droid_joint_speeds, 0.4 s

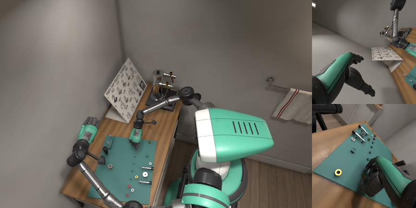R joints 74 51 -88 87 113 -57 -78, 485 -160 798, 7 1 -100, -14 99 0, 11, tips 17 29 106, 18 66 108, 6 43 74, -10 40 66, -22 39 60. L joints 82 25 -42 65 108 -67 -73, 643 31 1162, 42 -50 -76, 14 86 -49, 96, tips 15 12 123, 21 -106 124, 4 -106 125, -13 -107 122, -28 -104 102. Torso joints 253. Base. Camera 169 501 2084, 18 -62 -76, -95 -30 2

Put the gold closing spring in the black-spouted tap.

[-0.03, -0.03, 0.00, -0.04, 0.00, 0.02, -0.03, 0.89, 0.000, 0.000, 0.000, 0.000, 0.000, 0.000, 0.000, 0.000, 0.000, 0.000, 0.000, 0.000, 0.000, 0.000, 0.000, 0.00, 0.00, 0.00, 0.00, 0.00, 0.00, 0.00, 0.00, 0.000, 0.000, 0.000, 0.000, 0.000, 0.000, 0.000, 0.000, 0.000, 0.000, 0.000, 0.000, 0.000, 0.000, 0.000, 0.000, 0.000, 0.000, 0.000]
